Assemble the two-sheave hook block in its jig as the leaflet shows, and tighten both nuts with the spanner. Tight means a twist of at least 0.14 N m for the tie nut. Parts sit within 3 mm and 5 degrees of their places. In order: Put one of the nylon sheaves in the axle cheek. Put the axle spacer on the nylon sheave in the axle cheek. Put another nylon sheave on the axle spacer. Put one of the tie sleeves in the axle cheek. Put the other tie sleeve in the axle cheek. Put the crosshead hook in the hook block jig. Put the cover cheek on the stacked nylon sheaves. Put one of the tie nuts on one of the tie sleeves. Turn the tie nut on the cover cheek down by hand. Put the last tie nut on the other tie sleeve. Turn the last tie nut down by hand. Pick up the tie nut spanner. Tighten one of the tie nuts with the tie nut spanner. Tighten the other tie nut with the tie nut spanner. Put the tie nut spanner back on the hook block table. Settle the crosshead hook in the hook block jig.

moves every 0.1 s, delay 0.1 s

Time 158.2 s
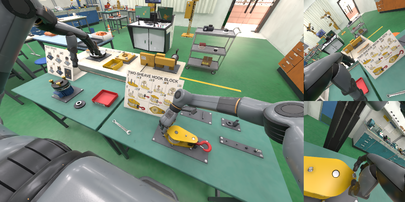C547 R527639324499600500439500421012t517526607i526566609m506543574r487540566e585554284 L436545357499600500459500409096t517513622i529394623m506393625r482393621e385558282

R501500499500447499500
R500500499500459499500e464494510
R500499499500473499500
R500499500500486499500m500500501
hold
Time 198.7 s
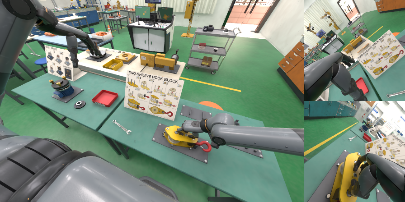C547 R554640314501600501410500544012t518527607i526566609m506544575r487540566e620537251 L436545357499600500459500409096t517513622i529394623m506393625r482393621e386558282

R498500498499470500500e505539498
R499500498500468501500
R499500499500462500500
R498500499500452500500
R498500499500444500500e475516535
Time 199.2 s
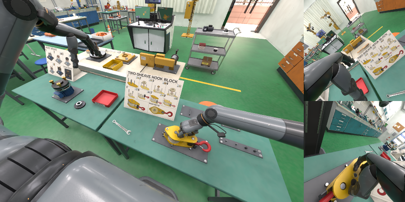C547 R553640314500600501402500478012t518527608i526566609m506544575r487540566e618553256 L436546357499600501459500409096t517513622i529394623m506393625r482393621e385559282

R499500499500442499500
R500500498500441499500e467505537
R501500498500442499500
R501500498500442499500e468499528
R502500498500442498500e469493525
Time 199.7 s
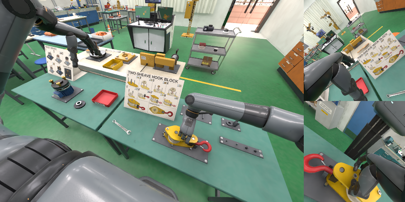C547 R552640312498600500472500404012t518527608i526566609m506544575r487540566e602555273 L436545357499600500459500409096t517513622i529394623m506393625r482393621e385558282

R503500499501441498500
R503500499501441499500e481489514
R502500499500450499500
R502500499500465499500
R501500500501480499500
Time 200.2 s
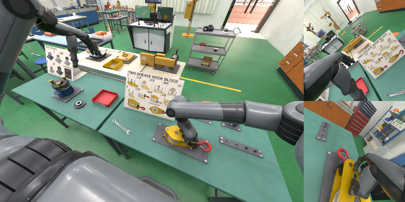C547 R553640311499600499560500420012t518527608i526566609m506544575r487540566e594551279 L436545357499600500459500409096t517513622i529394623m506393625r482393621e386558282

R501500500501491499500
hold
hold
R499500501500502500500t500503500i500497500
R498500502t500505500i500495500
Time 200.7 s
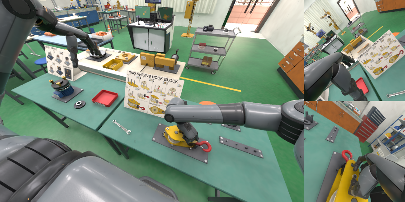C547 R553640312500600500566500425011t518527608i526566609m506544575r487540566e593551280 L436545357499600500459500409096t517513622i529394623m506393625r482393621e385558282

R498500502500502500500i500495500
R499500501500503500500i500495500
R500500500500504500500i500495500
R500500500500505500500i500495500
R500500500500510500500t500501500i500500499
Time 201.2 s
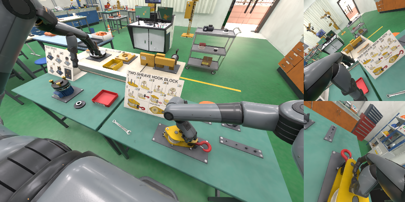C547 R553640312500600500561500421003t518532608i525559610m506544575r487540566e593551280 L436545357499600500459500409096t517513622i529394623m506393625r482393621e385558282

R500500500500519500500t500503500
R499500500500535500500t500500499i500498499e506504496
R499500500500550500500t500502499i499495499m500500499r500500499
R499500501500557500500t500504498i499493498m500500497r500500497e519505487
R500500501500558500500t501505498i500493497
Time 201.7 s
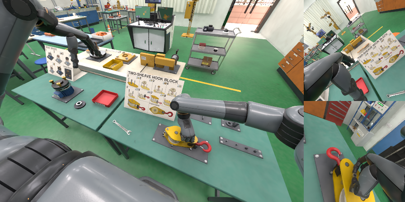C547 R552640312500600500495500400002t517532607i525557609m506544574r487540565e598554276 L436546357499600500459500409096t517513622i529394623m506393625r482393621e386559282

R500500502500559500500m500500497r500500497e529501477
R500500502500559501500t502506498m500500497r500500497
R501500501500559501500m500500497e533494468
R502500501500559500500m500500497r500500497
R502500501500559500500m500500497r500500497e530484463
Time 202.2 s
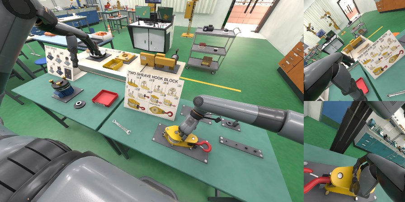C547 R553640313501600499409501457001t517533607i525556609m506544569r487540561e614552261 L436545357499600500459500409096t517513622i529394623m506393625r482393621e385558282

R502500501501556501500
R501500500501543501500m500500497r500501498
R501500500501529501500e507483487
R501501500501522500500
R501501500501521500500i499494497m500501498r500501499
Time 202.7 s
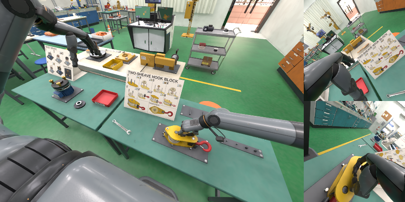C547 R553640314500600500404501528001t517533607i525557609m506544565r487541558e621542251 L436545357499600500459500409096t517513622i529394623m506393625r482393621e385558282

R501501500500521500500t501504498e497478501
R501501500500520500500i499495498r500501499e499486499
R500500499500518500500t501505498r500501499e509509485
R499500499500518501500i499494497
R500500499501519501500t502506498
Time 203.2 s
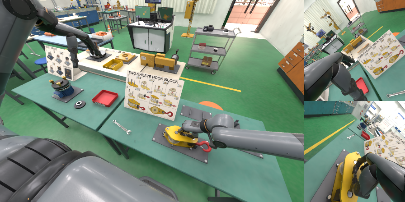C547 R554640314500600499420501560001t516532607i525556608m506545564r486543557e623542245 L436545357499600500459500409096t517513622i529394623m506393625r482393621e385558282

R500500500501520500500
R500500500500520500500
R500500500500522500500
R501500499500535500500
R501500499501549500500e496546484
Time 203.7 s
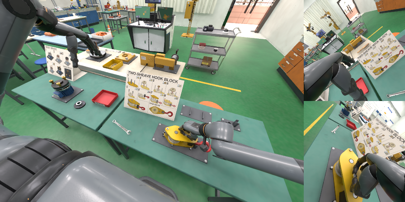C547 R554640313500600499455501589001t516532607i525556608m506545564r486543556e626560234 L436545357499600500459500409096t517513622i529394623m506393625r482393621e385558282

R501500499501557500500
R501500499501559499500
R501501498500559499500e474546523
R500501498499557499500e470538531
R500500498499544499500e473527527
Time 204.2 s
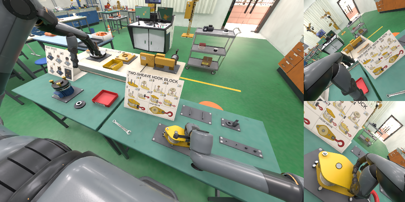C547 R555641313499600500554501584001t516532607i525556608m506545564r486543556e616583240 L436545357499600500459500409096t517513622i529394623m506393625r482393621e385558282

R500500499499529499500
R500501499500514499500
hold
R500500500499501499500t503505499i500496498
Rt502503499i500497499
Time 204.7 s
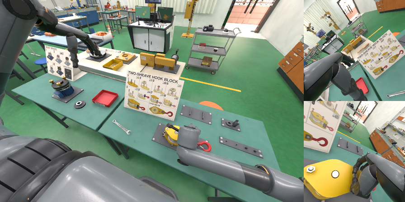C547 R555641312500600501575500566001t516532607i525556608m506545564r486543556e611589244 L436545357499600500459500409096t517513622i529394623m506393625r482393621e385558282

Rt502502499i500498499m500500501r500500502
R500501500500499500500
R500501500500496500500t500501500i500499500r500500501
R500500500500491500500t499500500i500501500m500500499r500500499
R500500500500484500500t500499500m500500499
